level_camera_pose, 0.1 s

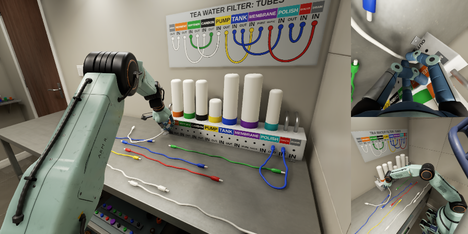R -67 381 843, 18 91 38, 40 -42 82, 18, tips 0 29 102, 9 -6 141, -9 -7 141. Base. Camera 430, -2 35 94, 100 6 0
R483595461518591538540458582018t500500500i500500500m500500500 B500500500

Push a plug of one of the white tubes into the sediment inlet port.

R485595463521589541540454579004i482504491m517505492
